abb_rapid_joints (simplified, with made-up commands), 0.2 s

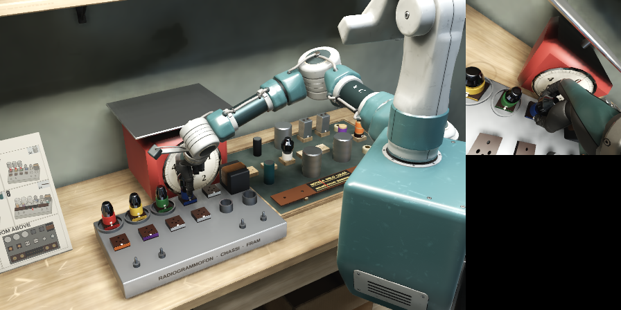R joints 98 40 -114 96 55 -77 106, 615 -191 91, 1 0 -100, 77 -64 1, 23, tips 15 26 124, 24 66 125, 5 63 124, -10 43 56, -22 42 51. Torso joints 725. Base. Camera -49 640 779, 46 -74 -49, -86 -52 -3
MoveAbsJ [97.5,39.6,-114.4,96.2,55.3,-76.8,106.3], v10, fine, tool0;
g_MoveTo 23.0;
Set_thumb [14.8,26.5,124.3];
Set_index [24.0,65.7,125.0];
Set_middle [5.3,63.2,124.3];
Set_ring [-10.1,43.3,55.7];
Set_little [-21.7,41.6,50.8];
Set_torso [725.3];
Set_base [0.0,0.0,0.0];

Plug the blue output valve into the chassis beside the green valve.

MoveAbsJ [97.3,39.5,-114.3,96.1,55.5,-76.9,105.9], v10, fine, tool0;
g_MoveTo 8.1;
Set_thumb [17.3,52.7,115.7];
Set_index [21.9,51.7,120.5];
Set_middle [5.5,53.2,120.5];
Set_ring [-10.5,42.8,55.8];
Set_little [-21.1,41.0,51.5];
Set_base [0.0,0.1,0.0];
